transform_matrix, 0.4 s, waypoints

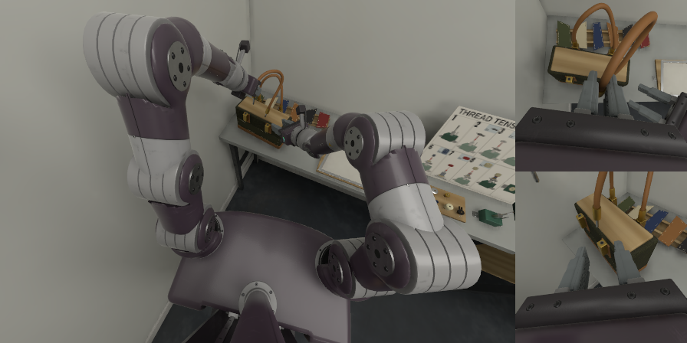R 521 44 222, 65 59 -47, 67 -74 0, 38. L 555 149 339, 62 -24 -74, -36 -93 0, 14. Base. Camera 5 15 799, 45 10 -88, 22 -98 0
right matrix: 0.347 0.673 0.653 0.521 0.316 -0.739 0.594 0.044 0.883 0.000 -0.469 0.222; gripper: 0.038
left matrix: 0.691 -0.363 0.625 0.555 -0.269 -0.932 -0.244 0.149 0.671 0.001 -0.742 0.339; gripper: 0.014
base: 0.000 0.000 0.000

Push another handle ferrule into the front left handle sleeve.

right matrix: 0.348 0.673 0.653 0.521 0.316 -0.740 0.594 0.044 0.883 0.000 -0.470 0.223
left matrix: 0.691 -0.363 0.625 0.555 -0.268 -0.932 -0.245 0.149 0.671 0.002 -0.741 0.339; gripper: 0.000
